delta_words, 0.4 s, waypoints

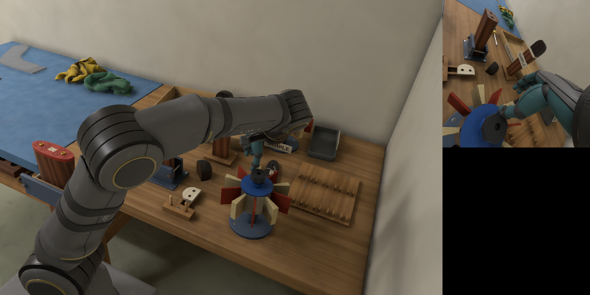R 102 481 631, -1 100 0, -23 0 97, 46, tips 21 11 104, 18 70 105, 4 70 105. Base. Camera 636, 3 58 81, 100 -6 0

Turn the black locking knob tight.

R right 10 down 2 near 40 tipaway 0 open 2t489497500i500500500m500500500 B500500500
